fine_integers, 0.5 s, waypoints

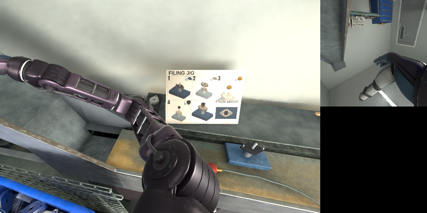R 625 -246 489, 71 -20 67, 38 91 -13, 81, tips 13 -10 103, 18 89 104, 3 90 105, -11 90 102, -24 88 86. Base. Head -72 42. Camera 77 -82 578, 23 -71 -67, -95 -31 0
62543,-24641,48901,386,8427,-4287,8060,1253,-1039,10328,1774,8903,10426,332,8965,10527,-1053,8995,10216,-2362,8788,8574,0,0,0,-12552,7328

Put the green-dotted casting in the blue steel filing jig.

60709,-37652,50279,5830,7836,-2832,8060,1252,-1034,10329,1776,8898,10428,330,8961,10529,-1056,8989,10218,-2364,8785,8576,14,-8,5,-12534,7330
